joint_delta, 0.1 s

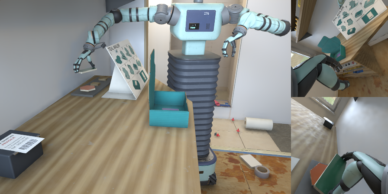R joints -43 84 19 84 85 -31 44, 287 -707 125, 14 8 -99, 72 -69 5, 81, tips 12 -20 98, 18 97 99, 4 98 101. L joints 59 52 -53 123 85 -72 27, 408 54 221, 17 0 -98, -33 94 -6, 36, tips 13 -15 105, 18 -64 105, 4 -64 105. Torso joints 345. Base. Camera 1513 -504 416, -93 10 -35, 10 99 0

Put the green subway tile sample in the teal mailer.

R619538429430585467458500t500525507i499478506m500487503 L500501500500501500500500t500501500i500500500m500500500 B500500500
